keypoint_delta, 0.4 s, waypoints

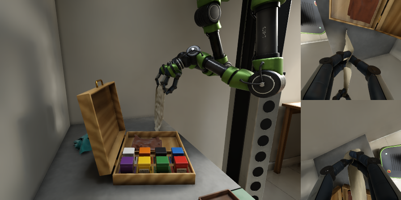R 62 143 1084, -36 88 32, 93 37 2, 0, tips 0 -5 146, 12 4 147, -12 5 147. L 85 142 866, -32 93 17, -94 -30 -15, 0, tips 0 3 146, 12 -8 147, -12 -6 147. Base. Camera 399, 0 22 98, 100 0 0

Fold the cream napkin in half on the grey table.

R508476501499500501499500501t500517491i500486493m500486493 L507475501501500499501500499t500482490i500515493m500513494 B500500500
